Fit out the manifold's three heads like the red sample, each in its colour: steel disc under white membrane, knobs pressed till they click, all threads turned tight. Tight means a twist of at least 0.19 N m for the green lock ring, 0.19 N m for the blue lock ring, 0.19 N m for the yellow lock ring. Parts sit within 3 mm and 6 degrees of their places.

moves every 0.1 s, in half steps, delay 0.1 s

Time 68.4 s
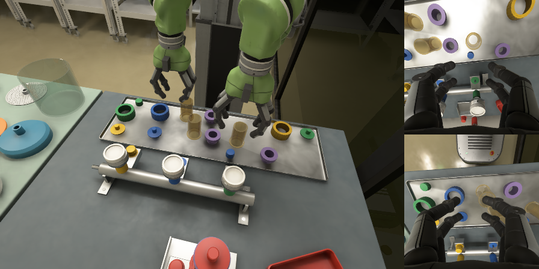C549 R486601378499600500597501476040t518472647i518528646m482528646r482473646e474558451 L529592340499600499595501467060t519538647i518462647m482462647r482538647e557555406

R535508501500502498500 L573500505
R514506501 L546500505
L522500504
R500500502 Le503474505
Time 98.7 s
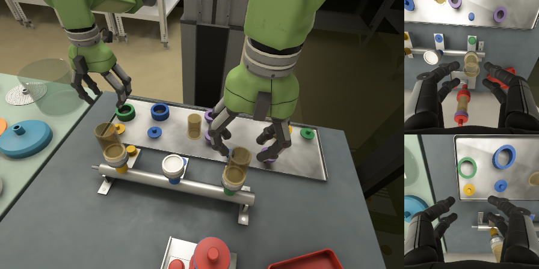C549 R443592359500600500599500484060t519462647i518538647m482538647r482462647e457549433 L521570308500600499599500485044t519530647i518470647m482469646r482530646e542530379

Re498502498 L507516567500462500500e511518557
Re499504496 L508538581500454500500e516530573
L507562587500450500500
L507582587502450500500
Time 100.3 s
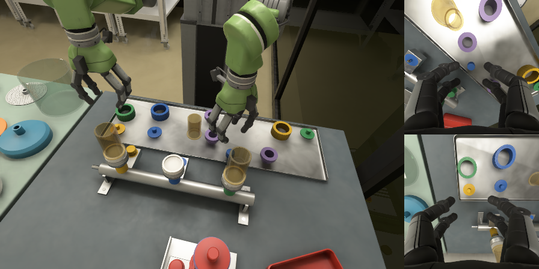C549 R443592359500600500599500484060t519462647i518538647m482538647r482462647e457550432 L523603345501600499582500557044t519530647i518470647m482470646r482530646e550557416

L500580500t500495500
L500578500t500495500i500505500m500505500r500496500
L502562502t500495500i500505500m500505500r500496500
L502538502t500495500i500505500m500505500r500496500
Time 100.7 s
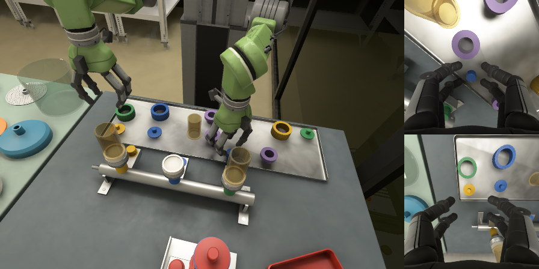C549 R443592359500600500599500484060t519462647i518538647m482538647r482462647e457550432 L523620345501600500582499557032t519524647i518475647m482475646r482525646e550561416

L500514500t500495500i500505500m500505500r500496500
Lt500495500i500505500m500505500r500496500
Lt500495500i500505500m500505500r500496500
Lt500495500i500505500m500505500r500496500
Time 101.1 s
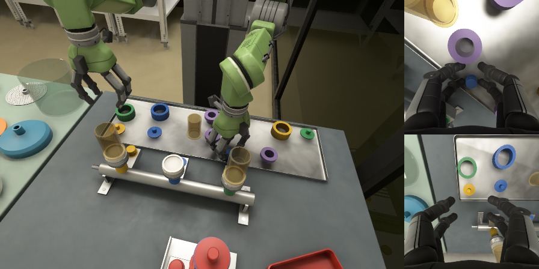C549 R443592359500600500599500484060t519462647i518538647m482538647r482462647e457550432 L523623345501600500582500557020t519517647i518481647m482481646r482521646e551562417

Lt500495500i500505500m500505500r500496500
Lt500495500i500505500m500499500r500501500
Lt500495500i500505500m500499500
Lt500495500i500505500
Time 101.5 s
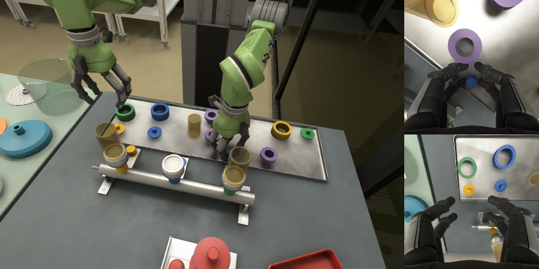C549 R443592359500600500599500484060t519462647i518538647m482538647r482462647e457550432 L523623345501600500582500557007t519511647i518487647m482481647r482521647e551562417

Lt500495500i500505500
Lt500495500i500505500
Li500505500
Lt500498499i500504498m500505498r500496499
Lt500494497i500510495m500512496r500489497
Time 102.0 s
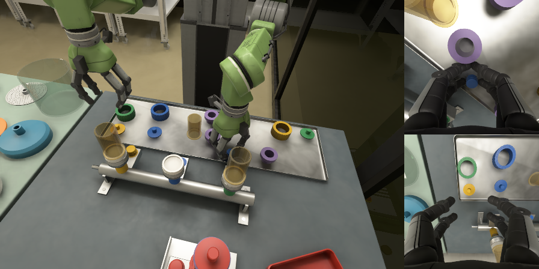C549 R443592359500600500599500484060t519462647i518538647m482538647r482462647e457550432 L523623345501600500582500557000t519506647i518492647m482481647r482521647e551562417

L502494502t500498499i500504499m500506500r500495500
L502478502t500496499i500505498m500504499r500496499
L500454502i500506498
L496420501t500496498
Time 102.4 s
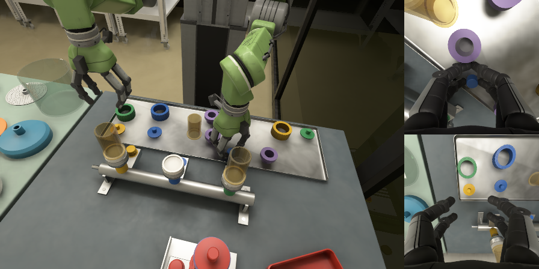C549 R443592359500600500599500484060t519462647i518538647m482538647r482462647e457550432 L523621345501600500582500557000t519505647i518493647m482483647r482520647e551562417

L490398498500506500500
L470406488500518500500
L448428477502532500500
L421460467502548498500
